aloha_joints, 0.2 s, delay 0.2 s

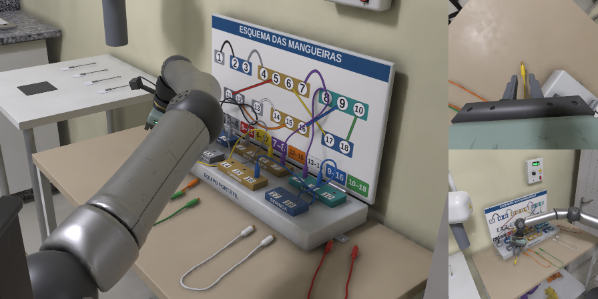R joints 27 73 65 51 -43 67 109, 772 18 71, 17 35 -92, 98 -12 13, 23. Torso joints 457. Base. Camera -427 -232 639, 90 5 -43, 6 -100 1
[0.478, 1.272, 1.133, 0.889, -0.747, 1.175, 1.898, 0.21, 0.457, 0.000, 0.000, 0.000]

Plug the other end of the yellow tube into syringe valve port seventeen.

[0.439, 1.351, 1.115, 0.832, -0.740, 1.146, 1.813, 0.21, 0.457, 0.000, 0.000, 0.000]
